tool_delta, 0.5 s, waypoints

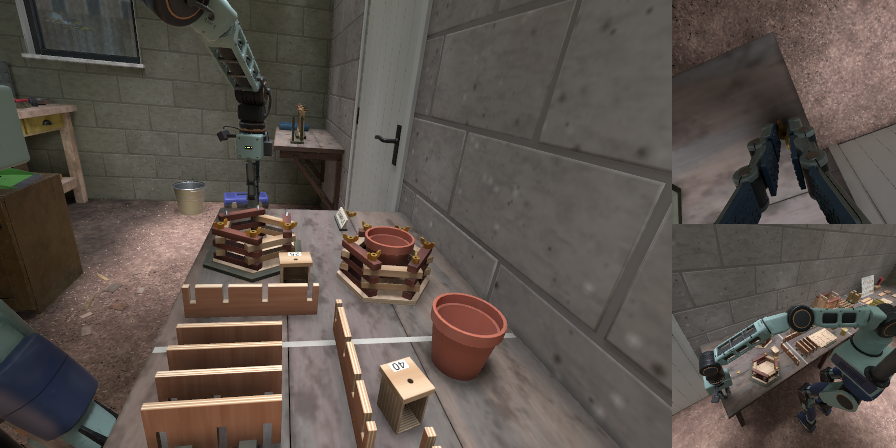R -199 304 853, 0 100 0, -2 0 100, 11. Base. Camera 334, 3 38 92, 100 -8 0

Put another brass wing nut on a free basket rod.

R500485411500500500496 B500500500
